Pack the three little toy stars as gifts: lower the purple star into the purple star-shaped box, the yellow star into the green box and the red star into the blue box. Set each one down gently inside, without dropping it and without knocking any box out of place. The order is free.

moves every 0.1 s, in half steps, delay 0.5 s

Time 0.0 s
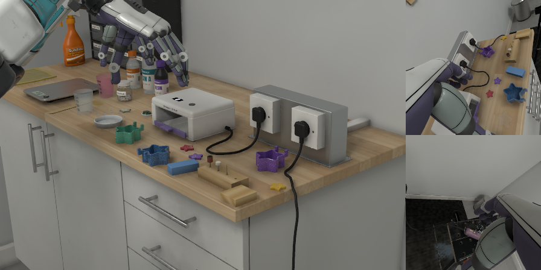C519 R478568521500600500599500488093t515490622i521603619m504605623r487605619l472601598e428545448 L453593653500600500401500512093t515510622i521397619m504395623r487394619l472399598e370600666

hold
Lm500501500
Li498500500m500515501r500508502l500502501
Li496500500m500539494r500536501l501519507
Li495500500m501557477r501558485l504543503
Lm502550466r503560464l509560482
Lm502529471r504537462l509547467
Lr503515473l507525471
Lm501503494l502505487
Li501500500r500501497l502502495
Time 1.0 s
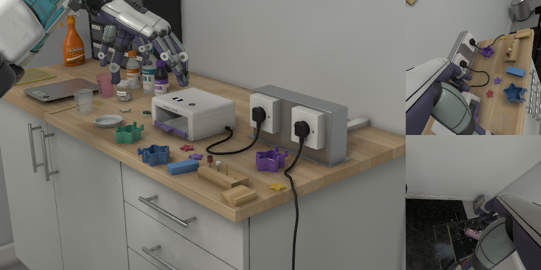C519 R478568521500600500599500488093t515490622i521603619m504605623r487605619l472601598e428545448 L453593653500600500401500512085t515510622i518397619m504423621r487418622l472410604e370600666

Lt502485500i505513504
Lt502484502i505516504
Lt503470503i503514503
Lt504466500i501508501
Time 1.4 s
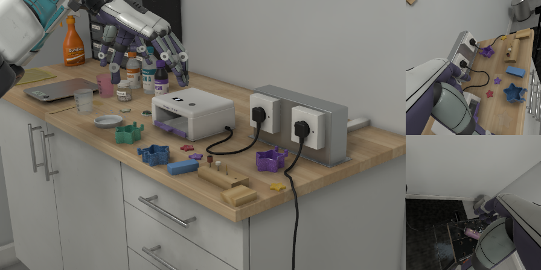C519 R478568521500600500599500488093t515490622i521603619m504605623r487605619l472601598e428545448 L453593653500600500401500512064t515510622i516397619m506463589r491468582l481467575e370600666

Lt503470499i500507501
Lt502481497
Lt501489498i500504500
Lt501493498i500500499
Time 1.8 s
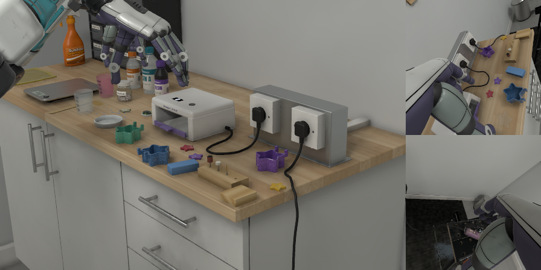C519 R478568521500600500599500488093t515490622i521603619m504605623r487605619l472601598e428545448 L453593653500600500401500512044t517496623i521410622m507464587r491468581l482468572e370600666

hold
Li501500500
L496498499i500501500
hold
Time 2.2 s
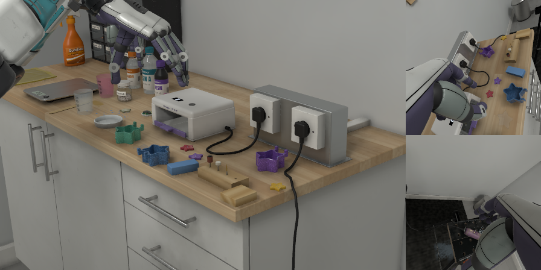C519 R478568521500600500599500488093t515490622i521603619m504605623r487605619l472601598e428545448 L453593653500600500401500512007t520463623i521418624m507464587r491468581l482468572e370600666

R502500501 L499500502
hold
L496498502
L493498503
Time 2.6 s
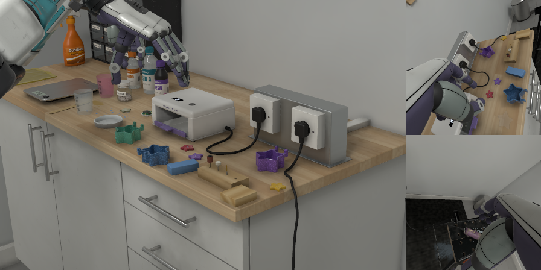C519 R477568520500600500599500488093t515490622i521603619m504605623r487605619l472601598e428545448 L453593652500600500401500512001t521458621i521418623m507464587r491468581l482468572e370600666

L497498500
R502500497 L504498498
hold
hold
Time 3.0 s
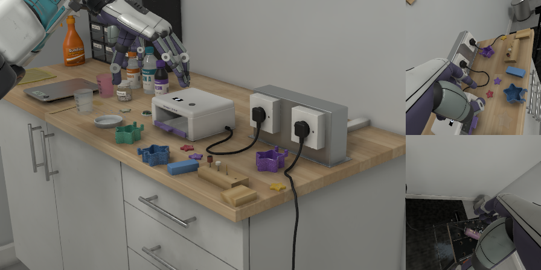C519 R478568521500600500599500488093t515490622i521603619m504605623r487605619l472601598e428545448 L453593653500600500401500512001t521457621i521419623m507464587r491468581l482468572e370600666

L509506501500490500500
L522516501500480500500
L529530501499472502500
L531540505499466502500
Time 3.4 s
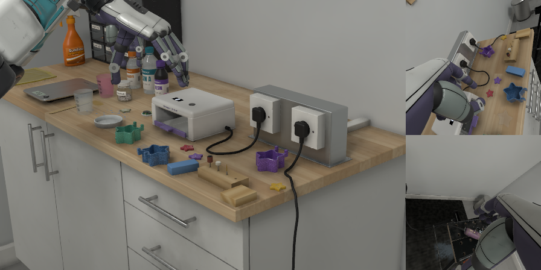C519 R478568521500600500599500488093t515490622i521603619m504605623r487605619l472601598e428545448 L452593653500600500401500512001t521457621i521419623m507464587r491468581l482468572e370600666

L534548505500462500500
L535554503500462500500
L532556503499462502500
L532556503499462502500
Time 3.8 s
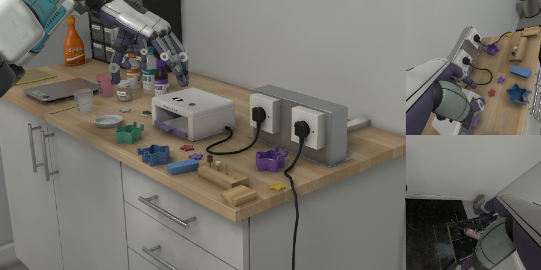C519 R478568521500600500599500488093t515490622i521603619m504605623r487605619l472601598e428545448 L456595653500600500400500502001t521457621i521419623m507464587r491468581l482468572e370600667

L534558505500464500500
L534558505502464501500
L532556503499462502500
L532556503499462502500
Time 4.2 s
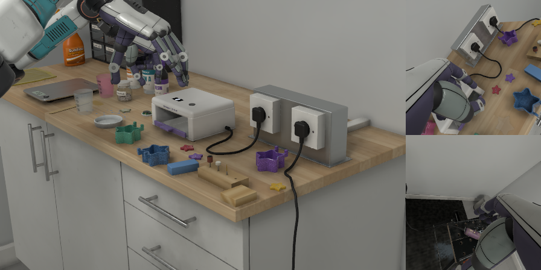C519 R477568521500600500599500488093t515490622i521603619m504605623r487605619l472601598e428545448 L463607654499600499404498474001t521457621i521419623m507464587r491468581l482468572e370599667

L531556505500462500500
L532554503500462500500
L530550502500464500500
L528544503500464500500
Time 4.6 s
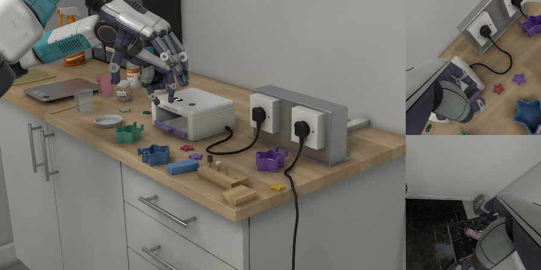C519 R477568521500600500599500488093t515490622i521603619m504605623r487605619l472601598e428545449 L471620655498600498415497448001t521457621i521419623m507464587r491468581l482468572e374595668

L523534502499468502500
L518522503499476502500e543464489
L509510501500488500500
hold
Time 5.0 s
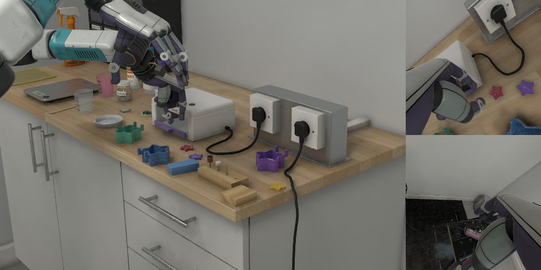C519 R477568521500600500599500488093t515490622i521603619m504605623r487605619l472601598e428545449 L478632656497600497434496425001t521457621i521419623m507464587r491468581l482468572e383584668

hold
hold
hold
hold
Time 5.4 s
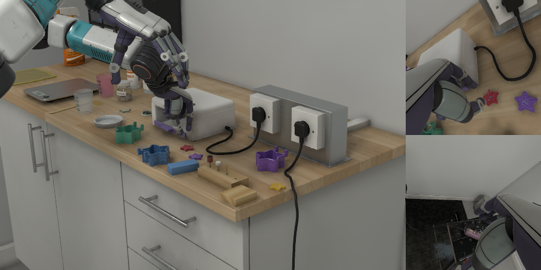C519 R478568521500600500599500488093t515490622i521603619m504605623r487605619l472601598e428545449 L483639656497600496451495413001t521457621i521419623m507464587r491468581l482468572e395572665

R498498499 L499516502i500501500
L498532503
L498538503
L496536502
L497528500
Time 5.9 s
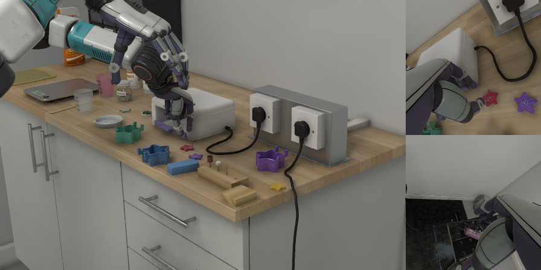C519 R478568521500600500599500488093t515490622i521603619m504605623r487605619l472601598e428545448 L483639656497600496451495413001t521457621i521419623m507464587r491468581l482468572e396572665

L499520502
R500500500 L499514502
L497512500i500501500
Li501501500
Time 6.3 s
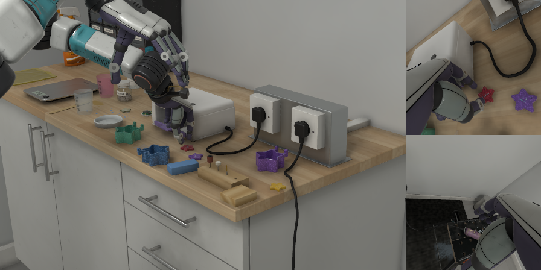C519 R478568521500600500599500488093t515490622i521603619m504605623r487605619l472601598e428545448 L483646657497600496451495413001t521457621i521420623m507464587r491468581l482468572e397572665

L497512500
Li501501500
Lt500501500i501501500
Lt500502500
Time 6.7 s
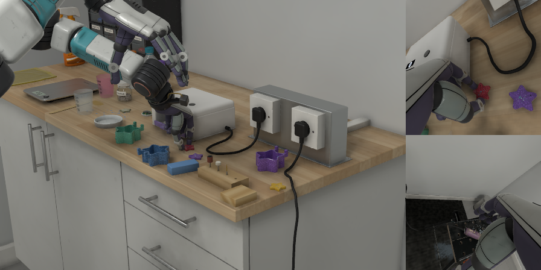C519 R477567520500600500599500488093t515490622i521603619m504605623r487605619l472601598e428545448 L483649657498600496451496413000t521457621i521420623m507464587r491468581l482468572e398572664

L497504498
L496496499496502502500t500500499
L500494503492502504500t500498499
L504494505491504506500t501497499i500501500
L503498502
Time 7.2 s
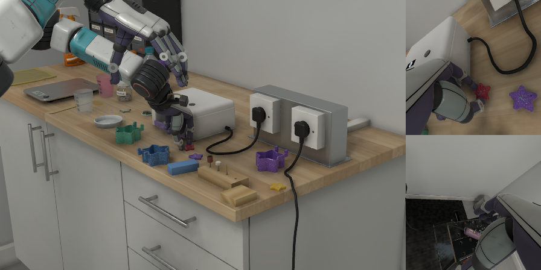C519 R477568521500600500599500488093t515490622i521603619m504605623r487605619l472601598e428545448 L483649657499600497451497413000t521458621i521421622m507464587r491468581l482468572e398572664

L500502500
hold
L498502499t500499500i499500500
Li499501500
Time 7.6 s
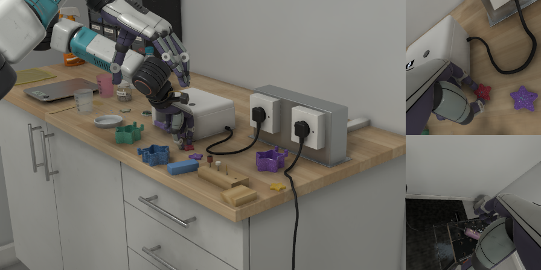C519 R478568521500600500599500488093t515490622i521603619m504605623r487605619l472601598e428545448 L483649657497600494450493413001t521458621i521422623m507464587r491468581l482468572e397572665

hold
hold
Lt501495497i501501500
hold
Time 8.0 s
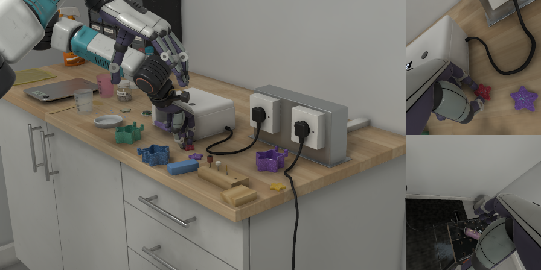C519 R478568521500600500599500488093t515490622i521603619m504605623r487605619l472601598e428545448 L483649658496600492449491414000t522456620i521422623m507464587r491468581l482468572e397572664

Lt501495498
hold
Lt500497499
hold
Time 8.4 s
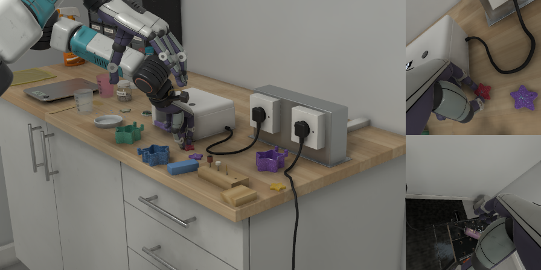C519 R477567521500600500599500488093t515490622i521603619m504605623r487605619l472601598e427545448 L482649657496600492449491414000t522455620i520422623m507464587r491468581l482468572e397572664

hold
hold
hold
L499498502
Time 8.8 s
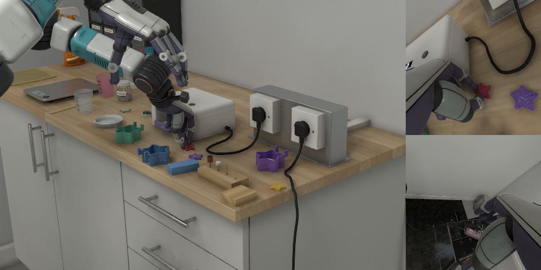C519 R477568521500600500599500488093t515490622i521603619m504605623r487605619l472601598e427545448 L483649657496600492449491414000t522452619i521422623m507464587r491468581l482468572e397572664

L499496502
L500492500
L501488498
L501484498i499501500
L500482500
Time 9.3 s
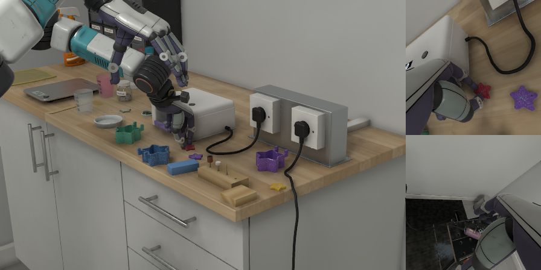C519 R477568521500600500599500488093t515490622i521603619m504605623r487605619l472601598e428545448 L483649657496600492449491414000t522452619i521422623m507464587r491468581l482468572e397572664

L499488502
Li500501500
hold
Li500499500
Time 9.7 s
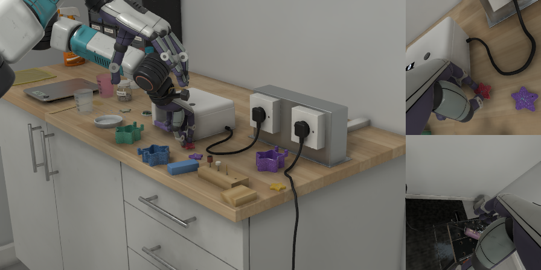C519 R478568521500600500599500488093t515490622i521603619m504605623r487605619l472601598e428545448 L483647657495600492449491414000t522452618i521422623m507464587r491468581l482468572e397572665

hold
hold
L501498498
L502498497
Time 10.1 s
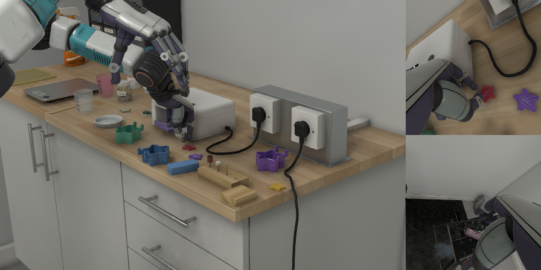C519 R478568521500600500599500488093t515490622i521603619m504605623r487605619l472601598e428545448 L483645658495600492449491414000t522450618i520422623m507464587r491468581l482468572e396572665

hold
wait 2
L497486500i501497501
L498472499
L500462500i500498500
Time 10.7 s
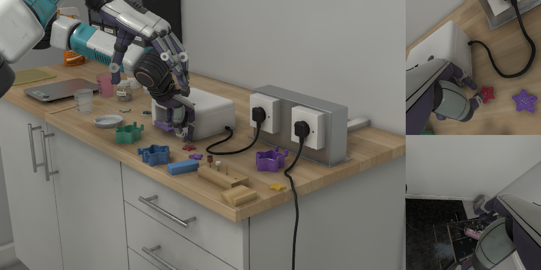C519 R478568521500600500599500488093t515490622i521603619m504605623r487605619l472601598e428545448 L483645657495600492449491414000t522450618i520421623m507464587r491468581l482468572e397571665

L500462500
L498476499
L496492499
L494500501
L498502503
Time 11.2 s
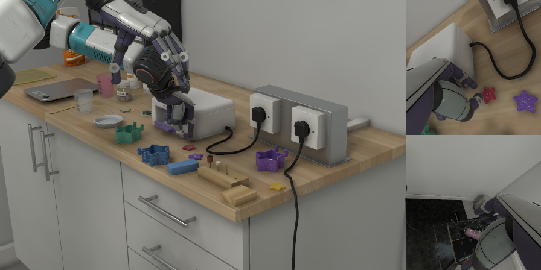C519 R478568521500600500599500488093t515490622i521603619m504605623r487605619l472601598e428545448 L483643657495600492449491414000t522450618i521419623m507464587r491468581l482468572e396572665

hold
hold
hold
L498498499
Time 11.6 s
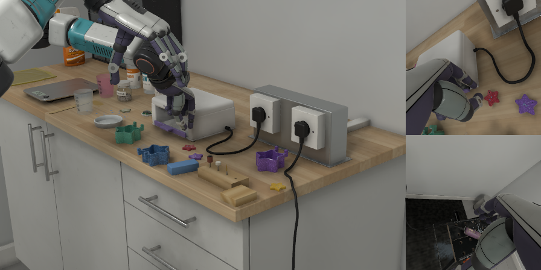C519 R477568520500600500599500488093t515490622i521603619m504605623r487605619l472601598e427545448 L484637657496600492449491415000t522450617i521419623m507464587r491468581l482468572e395571665

L502498497
R498500499
R497498500
hold
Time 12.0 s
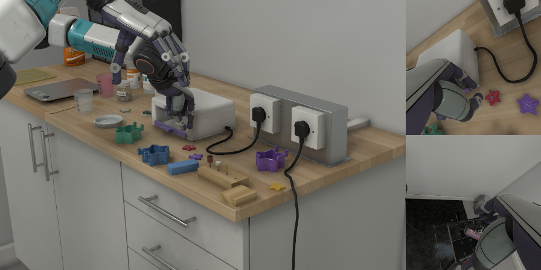C519 R478568521500600500599500488093t515490622i521603619m504605623r487605619l472601598e428545449 L483637658495600492449491414000t522450617i521418623m507464587r491468581l482468572e394572665

hold
L498500499t498506503
Lt499507503
hold
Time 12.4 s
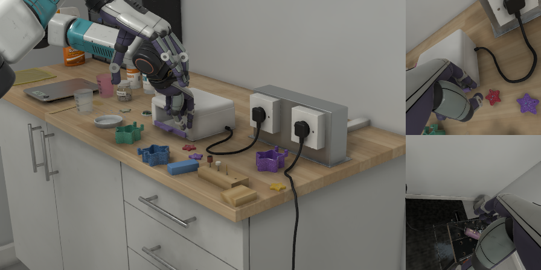C519 R478568521500600500599500488093t515490622i521603619m504605623r487605619l472601598e428545448 L483637657495600492449491414000t522450617i521418623m507464587r491468581l482468572e394572665

L500498500
Lt500501501
hold
hold
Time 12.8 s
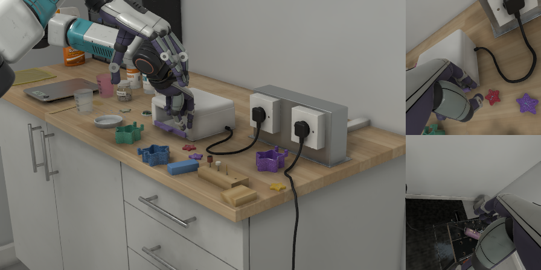C519 R477568521500600500599500488093t515490622i521603619m504605623r487605619l472601598e428545448 L483637657495600492449491414000t522453619i521418623m507464587r491468581l482468572e394572665

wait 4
L499500502
hold
L500500500
hold
hold
L500518497503490500500
L502534494504480498500
